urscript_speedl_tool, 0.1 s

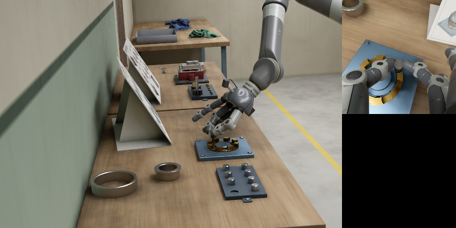R 112 548 1719, -72 64 -26, -35 -2 94, 15, tips 0 -21 176, 30 95 177, 0 17 178, -30 95 177. Base. Camera 612, -2 27 96, 100 6 0

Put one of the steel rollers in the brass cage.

speedl(in_tool([-0.009, -0.003, 0.013, 0.00, 0.00, 0.00]), a=5)
rq_move(255)
set_thumb([0.000, 0.000, 0.000])
set_index([0.000, 0.000, 0.000])
set_middle([0.000, 0.000, 0.000])
set_ring([0.000, 0.000, 0.000])
set_base([0.000, 0.000, 0.00])
